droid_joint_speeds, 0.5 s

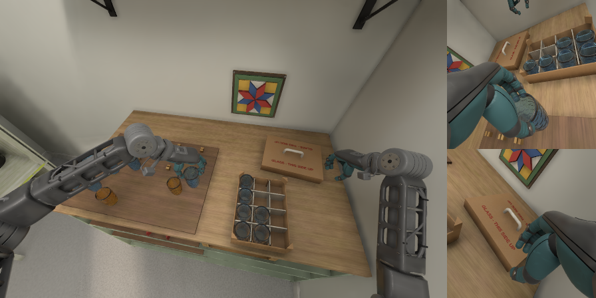R joints 40 19 -4 83 33 -87 -19, 665 -299 1035, 0 0 -100, 92 40 0, 34, tips 15 22 124, 23 71 125, 6 71 125, -10 41 67. L joints 55 60 -54 109 85 -64 -15, 521 209 1054, -1 0 -100, -56 83 1, 47, tips 15 -15 124, 24 -77 125, 7 -77 125, -10 -43 56. Torso joints 413. Base. Camera 235 19 1573, 62 16 -76, 24 -97 0

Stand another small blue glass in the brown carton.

[0.00, 0.00, 0.00, 0.00, 0.00, 0.00, 0.00, 0.65, 0.000, 0.000, 0.000, 0.000, 0.000, 0.000, 0.000, 0.000, 0.000, 0.000, 0.000, 0.000, 0.15, -0.61, -0.19, -0.04, -0.66, -0.16, 0.83, 0.66, 0.000, 0.000, 0.000, 0.000, 0.000, 0.000, 0.000, 0.000, 0.000, 0.000, 0.000, 0.000, 0.000, 0.000, 0.000, 0.000]
